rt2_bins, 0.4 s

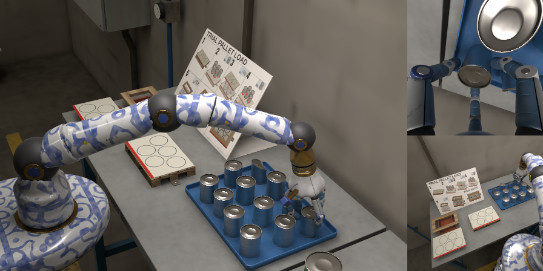R 671 -317 63, 19 -10 -98, 17 98 -6, 55, tips 0 -35 147, 31 18 147, -31 18 147. Base. Camera -111 -1189 1048, 39 74 -55, 89 -46 1

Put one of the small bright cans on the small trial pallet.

0 128 128 128 128 128 128 193 128 147 120 106 115 116 149 115 116 128 128 128
